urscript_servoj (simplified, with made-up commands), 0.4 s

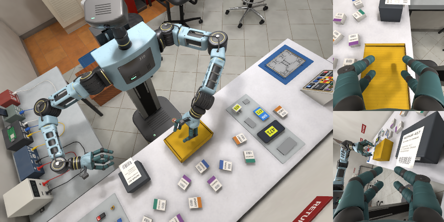R joints 115 113 -122 101 -32 73 -116, 380 -385 139, 38 85 -38, 24 -48 -84, 23, tips 18 -19 131, 19 19 131, -19 19 131, -19 -19 132. L joints 95 32 -98 91 -64 52 -128, 506 -28 134, 3 -62 -79, -100 -2 -2, 56, tips 19 36 131, 19 -36 131, -19 -37 131, -19 36 131. Torso joints 676. Base. Camera 741 -168 962, -42 17 -89, 59 79 -13
right: servoj([2.0046, 1.9663, -2.1344, 1.7600, -0.5568, 1.2714, -2.0199])
right: rq_move(203)
right: set_thumb([0.018, -0.019, 0.131])
right: set_index([0.019, 0.019, 0.131])
right: set_middle([-0.019, 0.019, 0.131])
right: set_ring([-0.019, -0.019, 0.132])
left: servoj([1.6594, 0.5502, -1.7039, 1.5911, -1.1234, 0.9075, -2.2372])
left: rq_move(126)
left: set_thumb([0.019, 0.036, 0.131])
left: set_index([0.019, -0.036, 0.131])
left: set_middle([-0.019, -0.037, 0.131])
left: set_ring([-0.019, 0.036, 0.131])
set_torso([0.676])
set_base([0.000, 0.000, 0.0000])

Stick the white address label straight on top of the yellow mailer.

right: servoj([1.9947, 1.9795, -2.2904, 1.7438, -0.4022, 1.2218, -1.8974])
right: set_thumb([0.019, -0.019, 0.131])
right: set_ring([-0.019, -0.019, 0.131])
left: servoj([1.6248, 0.5311, -1.6327, 1.3129, -1.0198, 1.0806, -2.4741])
left: set_thumb([0.019, 0.037, 0.131])
left: set_middle([-0.019, -0.036, 0.132])
left: set_ring([-0.019, 0.035, 0.131])
